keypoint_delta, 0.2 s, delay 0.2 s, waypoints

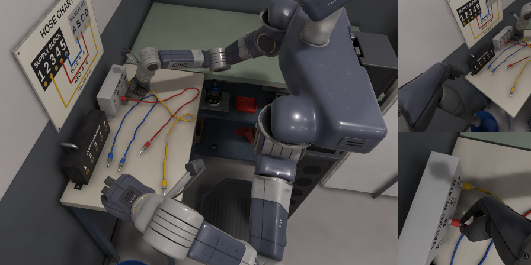R -252 858 837, -55 72 -42, 13 57 81, 0, tips 11 40 123, 16 57 125, 7 45 63, -11 43 56, -22 42 51. L -101 583 267, 1 96 28, 84 14 -52, 96, tips 15 12 123, 21 -106 124, 4 -106 125, -13 -107 122, -28 -104 102. Base. Camera 909, 4 79 61, 100 -5 0

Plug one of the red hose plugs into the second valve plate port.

R510503497494494499495499507t509533483i508466481m500500500r501500500l500500500 L494502502502499498500501496 B500500501
